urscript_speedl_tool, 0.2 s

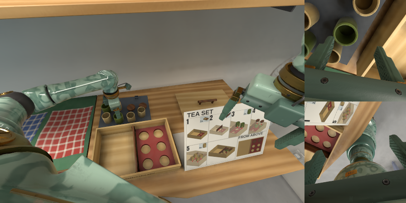R 231 252 143, -1 100 0, 80 1 -61, 110. L -189 516 395, -2 100 -2, 37 -1 -93, 69. Base. Head 25 48. Camera 641, 0 74 67, 100 0 0

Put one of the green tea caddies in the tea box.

speedl(in_tool([0.000, 0.000, 0.000, 0.00, 0.00, 0.00]), a=5) # right
rq_move(0) # right
speedl(in_tool([-0.012, -0.067, 0.046, 0.05, 0.02, 0.45]), a=5) # left
rq_move(95) # left
set_base([0.000, 0.000, 0.00])
set_head([0.00, 0.00])
